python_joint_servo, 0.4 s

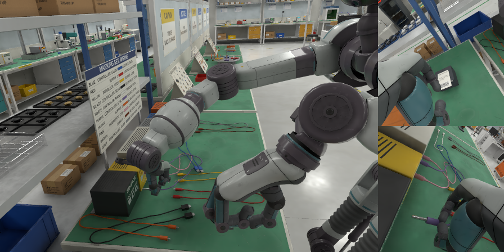R joints 99 -1 -106 58 79 -106 165, 750 57 43, 2 0 -100, -24 -97 0, 0, tips 24 44 133, 29 64 135, 9 55 84. L joints 119 106 -94 136 67 -68 44, 467 494 309, 0 1 -100, -98 -18 -1, 10, tips 24 -37 133, 26 -80 135, 9 -54 93. Torso joints 511. Base. Camera 495 863 675, 14 -90 -40, -99 -14 -5
right.servo_j([1.722, -0.012, -1.857, 1.021, 1.377, -1.855, 2.879])
right.gripper.move(0.000)
right.move_thumb(0.024, 0.044, 0.133)
right.move_index(0.029, 0.064, 0.135)
right.move_middle(0.009, 0.055, 0.084)
left.servo_j([2.069, 1.851, -1.634, 2.371, 1.173, -1.188, 0.762])
left.gripper.move(0.010)
left.move_thumb(0.024, -0.037, 0.133)
left.move_index(0.026, -0.080, 0.135)
left.move_middle(0.009, -0.054, 0.093)
torso.move(0.511)
base.move(0.000, 0.000, 0.000)

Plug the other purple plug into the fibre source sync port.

right.servo_j([1.730, -0.021, -1.875, 1.002, 1.385, -1.836, 2.883])
right.move_thumb(0.025, 0.047, 0.131)
right.move_index(0.029, 0.062, 0.133)
left.servo_j([2.069, 1.851, -1.634, 2.371, 1.175, -1.187, 0.761])
left.gripper.move(0.009)
